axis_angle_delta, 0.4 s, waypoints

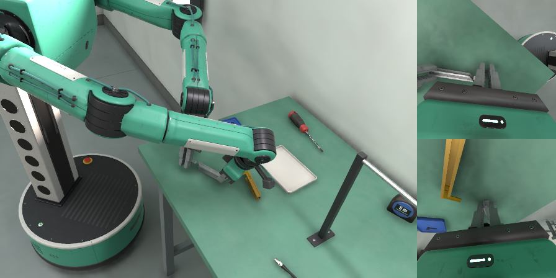R 710 -209 22, -43 16 -89, -33 -94 -1, 12. L 586 -197 30, -8 -23 -97, -94 33 0, 9. Camera 800 -891 793, -15 72 -67, 97 25 6

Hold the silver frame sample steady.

right position: 0.0 0.0 -0.2; rotation: 0.37 -0.76 0.53 0.1; gripper: 0.0
left position: 0.7 -0.2 -0.4; gripper: 0.0
